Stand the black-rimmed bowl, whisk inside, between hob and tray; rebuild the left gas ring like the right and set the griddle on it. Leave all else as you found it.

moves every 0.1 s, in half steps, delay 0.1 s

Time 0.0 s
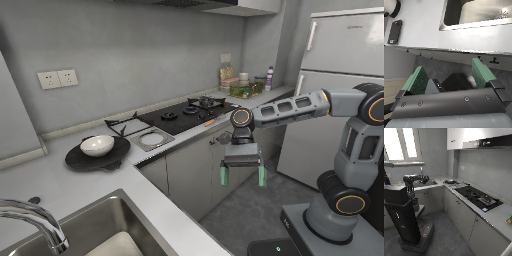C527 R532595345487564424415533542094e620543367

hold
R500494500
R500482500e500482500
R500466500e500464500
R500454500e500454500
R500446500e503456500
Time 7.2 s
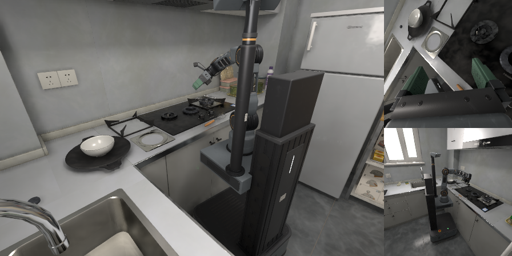C527 R503573539427564475496533594094e564521472

R497500503500502500460
R483502511501510504460
R464506520503520509460
R452508528502528511460
R449508534502534511462
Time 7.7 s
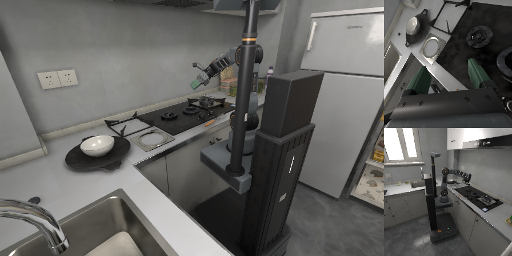C527 R497574543421560485507531595071e564521473

R452510534501536513500
R454510532501536513500
R461510531498536510500
R465510530497538508500
R471512530497538508500
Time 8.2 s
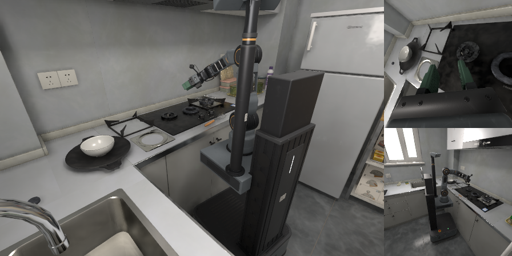C527 R485576551416553512533534588042e563521473

R476516528496538507500
R484518526494538505500
R486518524493538504500
R491520522493538504500
R497522520491538503500
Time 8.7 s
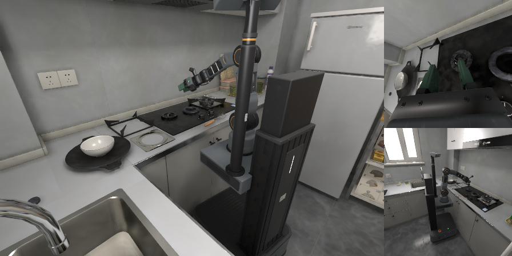C527 R481581558422550537559540570042e562521474

R502524517490538501500
R507526513492538500500
R511530509490536498500
R514530506489536497500
R517532503489536497500
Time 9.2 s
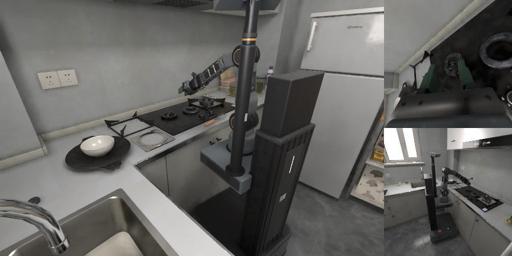C527 R483588561438555557578545543042e561521474

R520534501490536495500
R524536497492536494500
R527534494492536494500
R531536490492536494500
R534536484493536493500
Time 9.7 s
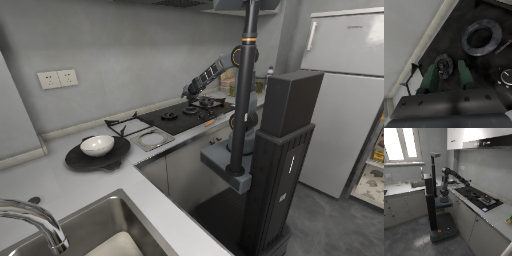C527 R489597560462562569590543511042e560521474

R536536480492536491500
R539534477493536490500
R542532475492536488500
R546532470492534486500
R548528466492534486500
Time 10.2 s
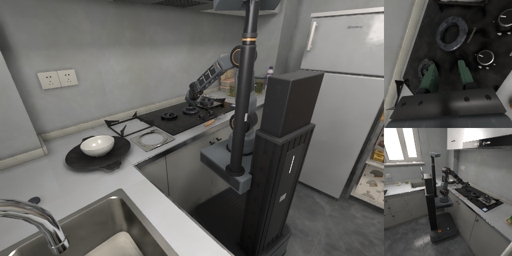C527 R500605554491568572592534479042e558521474

R549526462493534484500
R548524458492534483500
R550522456492532483500
R551518455492532480500
R554514452494532479500
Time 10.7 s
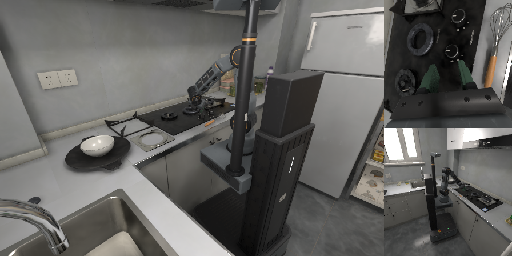C527 R513611543523571566585518451042e557521473

R551510449494532479500
R551508449494530479500
R543504455495524480500
R532502464495520483500
R519500479
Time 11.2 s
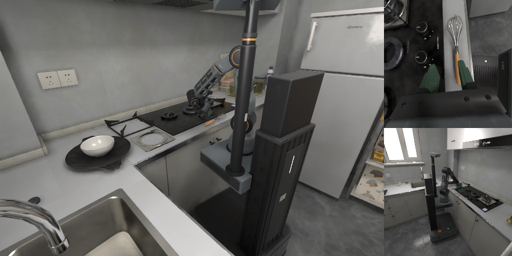C527 R525612530550567555573502431042e556522473

hold
R501500499500502500500
hold
R499500501
R501502501
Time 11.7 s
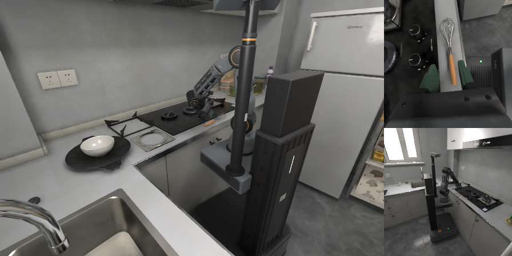C527 R526612529552567553571500430042e556522473

R511522506
R518542511500502500500
R521556513
R519558512500502500500
R517554509500502500500
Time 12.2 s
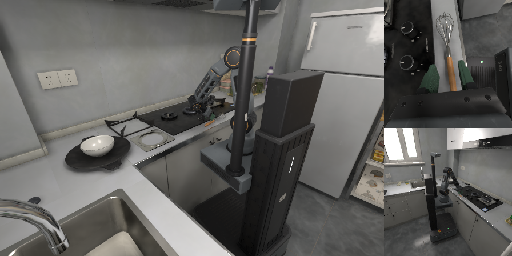C527 R530623532553567552570500429042e549523478

R511544509
R505526506
R501508501
hold
R499500499500500500460
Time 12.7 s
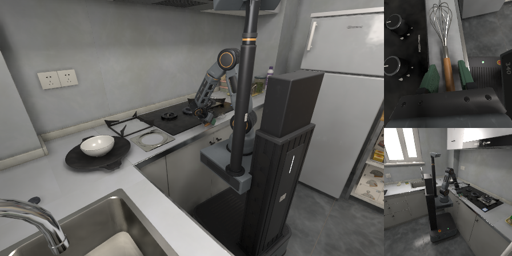C527 R532629533553567552570500428042e545525481

R500500500500500500460
R500500500500500500460
hold
R500500500500500500463
hold
hold
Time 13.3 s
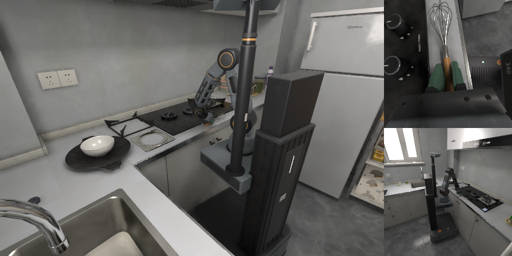C527 R532629533553567552570500428017e545525481

hold
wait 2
R494476500
R487452501501496504500
R473444503507484513500
R460450504512474522500
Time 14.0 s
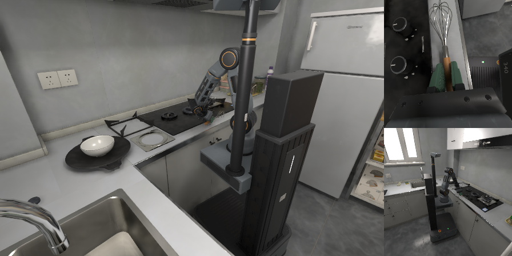C527 R530623533550568554571503430016e552523476

R448454502515466527500
R443454501515464527500
R438454501515462527500
R434454499513462526500
R429456498512460524500
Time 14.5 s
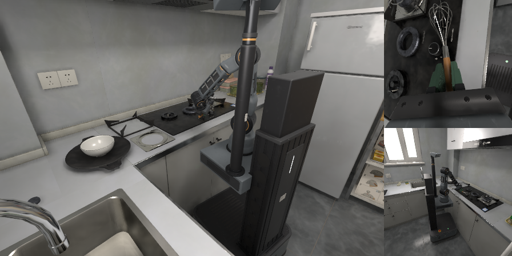C527 R515611534514568572586528457016e566521468

R428458496511458523500
R424460492509458519500
R421462489508456517500
R418464486508454514500
R418468483507454513500
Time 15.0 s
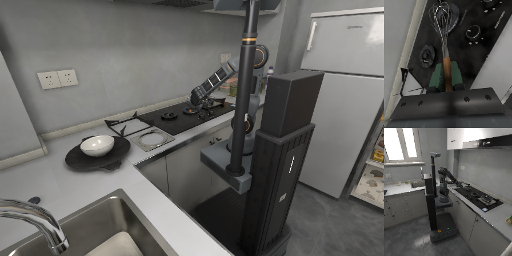C527 R495600532474560575588546494016e572521465

R417472479505452509500
R416474475504452507500
R418476470504452504500
R419476469504452502500
R420480468504452499500
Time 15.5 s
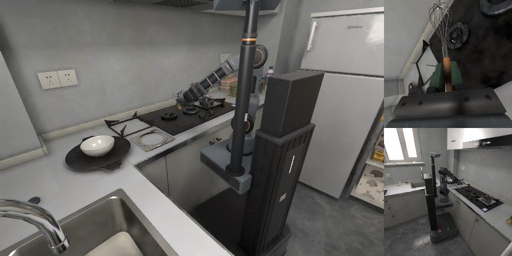C527 R473593525441555559580551532016e569521466

R421480465503452497500
R424480459503452494500
R426480456503452494500
R429480457504452496500
R431480455506450497500
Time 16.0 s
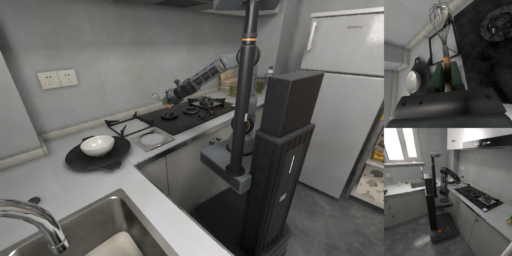C527 R454589515423556531560547565016e560521470

R434480455509452497500
R437480453509452495500
R438482451509454495500
R441484448510454493500
R442488447510454490500
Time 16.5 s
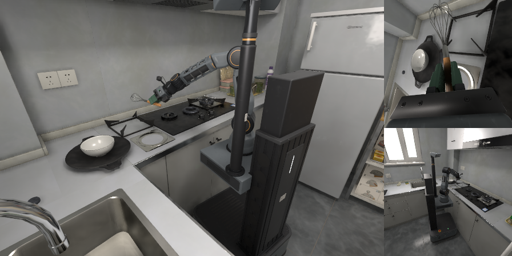C527 R437584503419559501529539587016e550523474

R444490446512454489500
R447492446513456491500
R450494443515456489500
R451498442517458486500
R452502440519460485500
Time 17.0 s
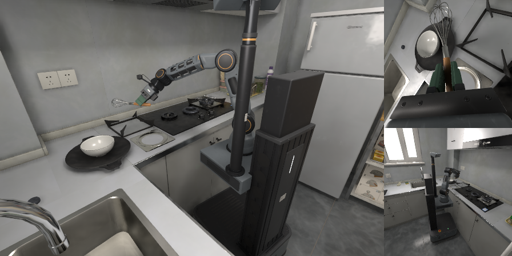C527 R423582488431569477494526596016e535527476

R454506439520460487500
R455512438522460485500
R457522436523462484500
R458528435526466484500
R460538436527468483500
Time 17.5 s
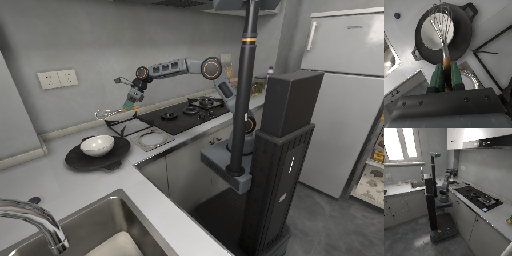C527 R411586472452583472463510592016e517538473

R462544442526472484500
R470552457517482489500
R481556474509492495500
R488558487
R489562494
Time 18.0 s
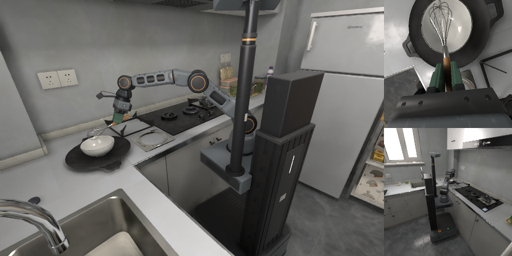C527 R403599460466592479448500585016e505549469

R490560495
R493554496
R496532496
hold
hold
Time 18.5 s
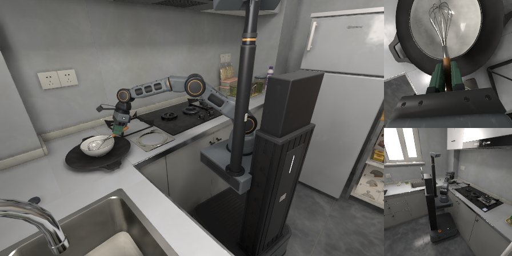C527 R401611459466592479448500585016e503552468

hold
R500500503500500500522
R500500500
hold
R500500500
R500500500
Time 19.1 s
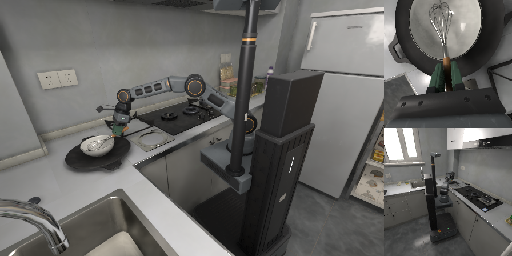C527 R401611459466592479448500585024e503552468

R501500501
hold
hold
hold
hold
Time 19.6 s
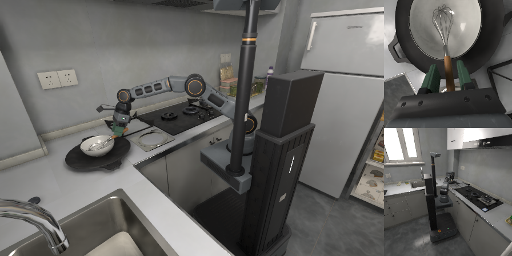C527 R401611459466591479448500585038e503552468

R506476503
R510452505
R513436505
R510440499500496503500
R505450487500488511500
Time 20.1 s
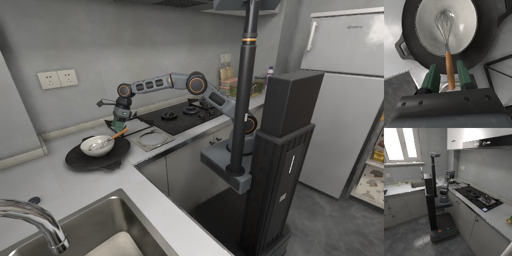C527 R403602460465591479448500585038e506548469

R501460475499480520500
R498482463499476525500
R497500459499476528500
R497512459499476528500
R497518459498474527500
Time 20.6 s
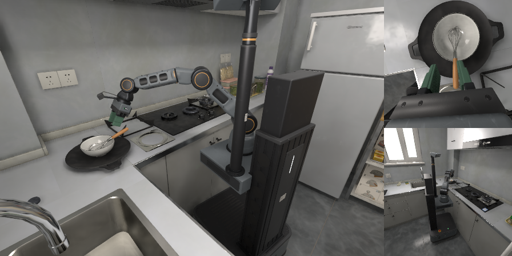C527 R403596451453583471434488574038e512542467

R499530460498474527500
R498540463498476527500
R498548469498480524500
R498550474499484520500
R499534484500490511500
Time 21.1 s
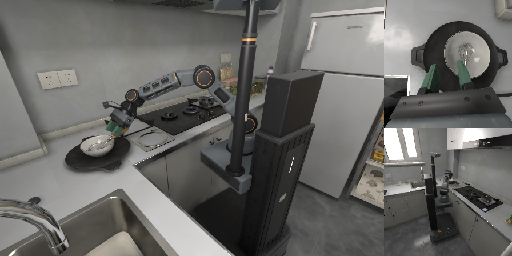C527 R402606442443571458424473559038e511543465

hold
hold
R500500500
R499504499
R488520490
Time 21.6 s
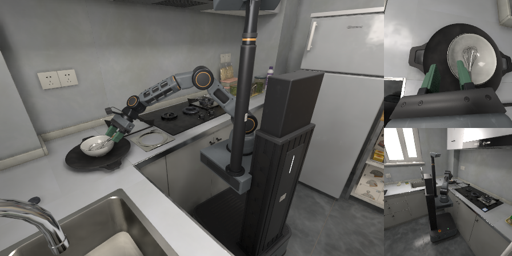C527 R402609440442569457423471557038e511543465

R475540479
R466554472
R466556472
R470548476
R474538481
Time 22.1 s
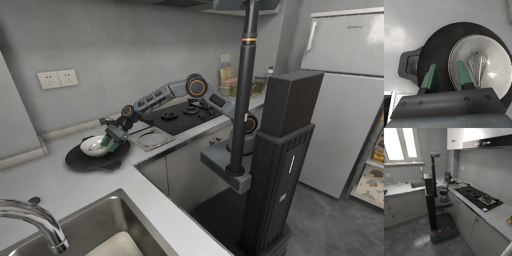C527 R395621434442569457423471557038e502554462

R485520490
R496508498
hold
R499498501500500500462
hold
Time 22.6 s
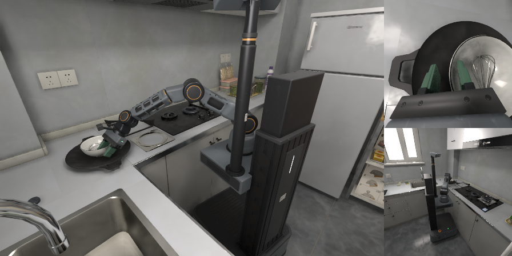C527 R393624433442569457423471557038e500557462

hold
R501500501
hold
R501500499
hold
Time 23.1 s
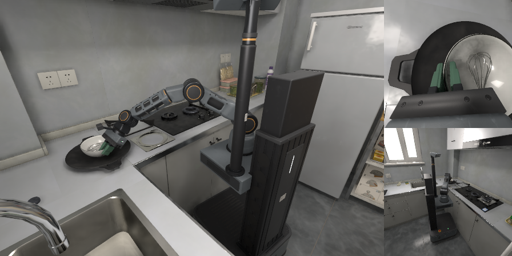C527 R393624433442569457423471557011e500556462

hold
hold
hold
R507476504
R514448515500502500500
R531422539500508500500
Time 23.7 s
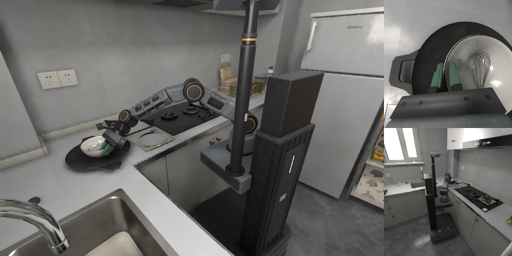C527 R393621433442569456423471557010e502553462

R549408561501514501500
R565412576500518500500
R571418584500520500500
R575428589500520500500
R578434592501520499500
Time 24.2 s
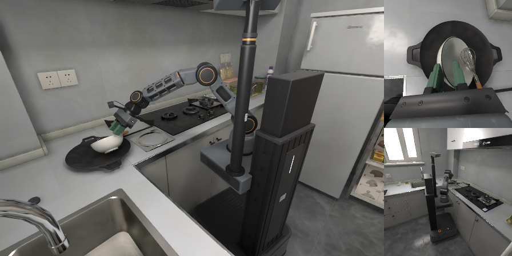C527 R408599451436568465432471567014e522534469

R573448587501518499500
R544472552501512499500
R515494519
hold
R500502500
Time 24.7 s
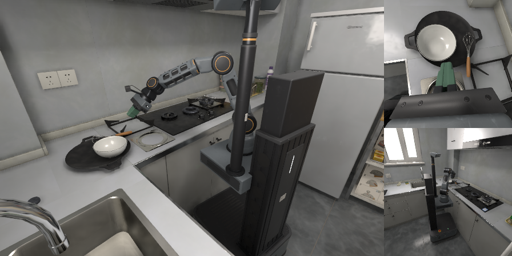C527 R420590465433569473440470574000e534528471

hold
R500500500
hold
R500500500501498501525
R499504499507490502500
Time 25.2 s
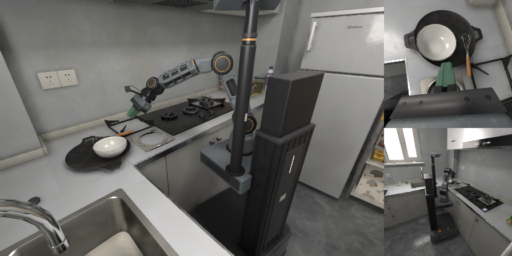C527 R420590465433569473439470574000e534528471

R497508497514482500500
R496512496521476502500
R497514494523472504500
R496514496524472502500
R496514496524472502500
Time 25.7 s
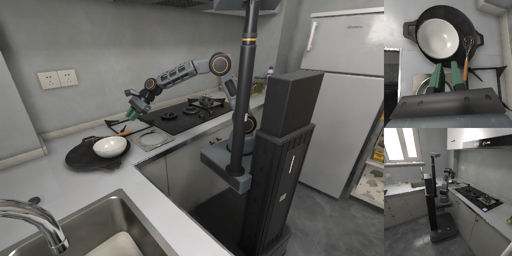C527 R419594464438573471426458553025e530529471

R495512494525470504500
R495514494524470505500
R495514494524472502500
R497514494524472502500
R496514496524472502500
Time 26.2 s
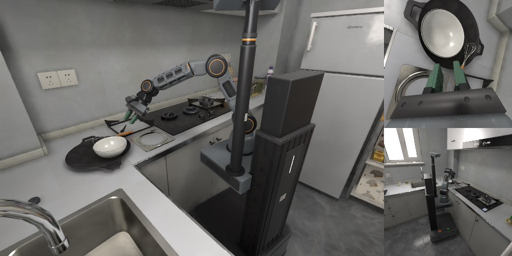C527 R418597462443578472418447521025e527531470

R496514496523470504500
R496514496525470504500
R496514496525472504500
R496512496524472502500
R496512496523472504500
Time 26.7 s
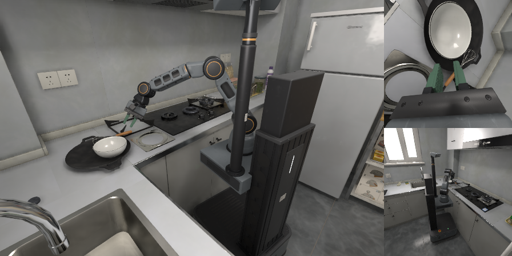C527 R416601461448582475418444487025e523533470

R496514496523470504500
R494514497524470502500
R494514497524472502500
R494512497525472504500
R496512496525472504500
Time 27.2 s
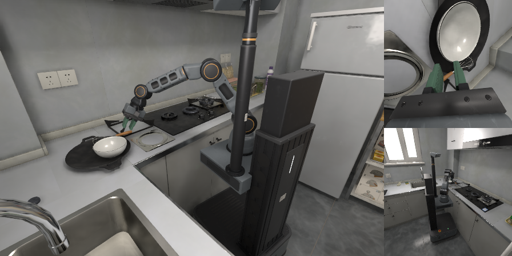C527 R415604460452586480428449454025e520535468

R496512496524472502500
R496514496523472504500
R494514497523472504500
R494512497521476502500
R496508498515482502500
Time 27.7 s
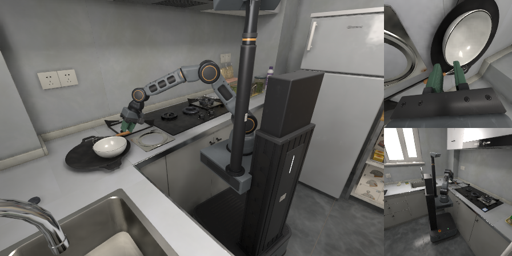C527 R414608459454588487444460428025e518537467

R499504499508490500500
R500500500503496500500
hold
hold
R490522501
R479546501
